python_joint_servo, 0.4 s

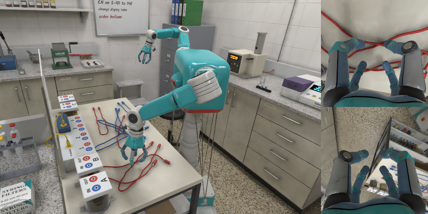R joints 74 120 -63 131 106 -73 -57, 330 -443 245, 29 0 -96, 1 100 0, 34, tips 0 -24 124, 24 0 123, 0 24 123, -24 0 123. L joints 86 93 -112 110 -89 53 -69, 391 481 41, 9 3 -100, -19 -98 -5, 51, tips 0 32 123, 32 0 123, 0 -32 123, -32 0 123. Torso joints 505. Base. Camera 366 1202 649, -10 -89 -44, -99 10 4
right.servo_j([1.291, 2.089, -1.096, 2.291, 1.846, -1.266, -1.001])
right.gripper.move(0.034)
right.move_thumb(0.000, -0.024, 0.124)
right.move_index(0.024, 0.000, 0.123)
right.move_middle(0.000, 0.024, 0.123)
right.move_ring(-0.024, 0.000, 0.123)
left.servo_j([1.502, 1.624, -1.950, 1.919, -1.560, 0.927, -1.204])
left.gripper.move(0.051)
left.move_thumb(0.000, 0.032, 0.123)
left.move_index(0.032, 0.000, 0.123)
left.move_middle(0.000, -0.032, 0.123)
left.move_ring(-0.032, 0.000, 0.123)
torso.move(0.505)
base.move(0.000, 0.000, 0.000)

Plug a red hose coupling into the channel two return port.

right.move_index(0.024, 0.000, 0.124)
right.move_ring(-0.024, 0.000, 0.124)
left.servo_j([1.560, 1.697, -1.910, 1.980, -1.531, 1.023, -1.215])
